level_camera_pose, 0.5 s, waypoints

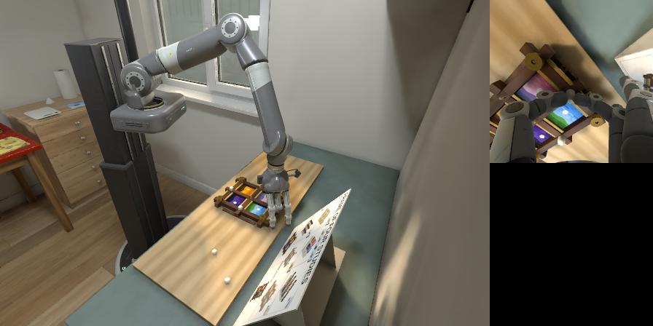R 115 672 744, 1 100 0, 22 0 -98, 8, tips 0 -18 159, 30 95 176, 0 13 160, -30 95 176. Base. Camera 729, 0 54 84, 100 -1 0
R529668436501600500522500402008t500500500i500500500m500500500r500500500 B500500500

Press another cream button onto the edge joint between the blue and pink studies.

R529669436500600500522500402017t500496500i500500499m500504500
